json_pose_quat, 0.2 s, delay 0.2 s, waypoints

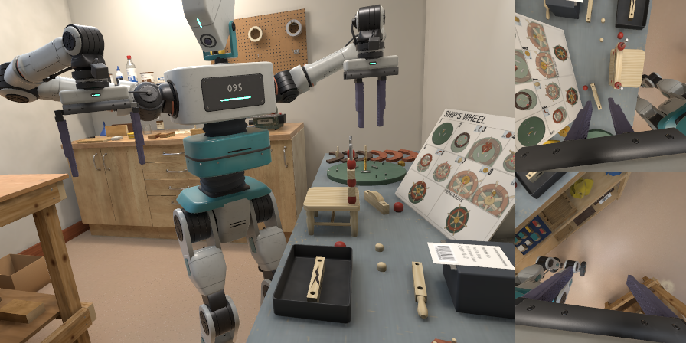R 285 -389 246, 0 0 -100, 0 -100 0, 128. L 432 259 261, 0 0 -100, -53 -85 0, 39. Base. Camera 1090 -437 392, -86 44 -25, 48 87 -9
{"right": {"position": [0.285, -0.389, 0.246], "rotation": [0.000, -1.000, 0.000, 0.000], "gripper": 0.128}, "left": {"position": [0.432, 0.259, 0.261], "rotation": [0.001, 0.962, -0.275, 0.001], "gripper": 0.039}, "base": [0.000, 0.000, 0.000]}

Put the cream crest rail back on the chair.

{"left": {"position": [0.412, 0.298, 0.159], "rotation": [-0.002, 0.976, -0.219, -0.001]}}
